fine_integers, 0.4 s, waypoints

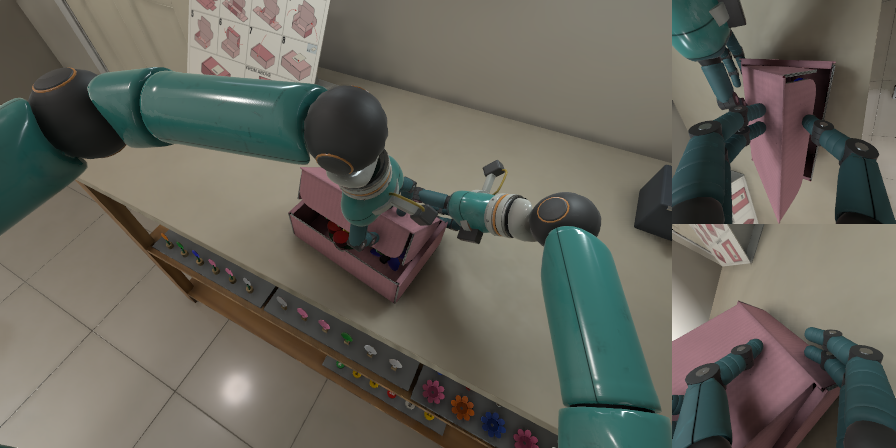R 691 -73 835, 19 79 -58, 43 -60 -67, 46, tips 0 -32 145, 12 31 146, -12 31 147. L 582 -55 904, 35 -4 -94, -93 11 -35, 40, tips 0 29 146, 12 -28 146, -12 -28 147. Base. Camera 300 -175 1320, 47 35 -81, 54 -84 -4
69089,-7266,83505,-21917,-3972,-4656,4559,0,-3204,14524,1151,3053,14604,-1151,3077,14655,58195,-5465,90384,-19094,21573,-3903,3963,0,2898,14558,1151,-2760,14622,-1152,-2791,14680,0,0,0

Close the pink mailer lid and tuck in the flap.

69089,-7261,83481,-21918,-3974,-4648,4572,0,-3210,14521,1152,3060,14598,-1152,3089,14656,58304,-5402,89784,-19082,21550,-3872,3841,0,2830,14571,1151,-2728,14616,-1151,-2784,14697,2,13,0
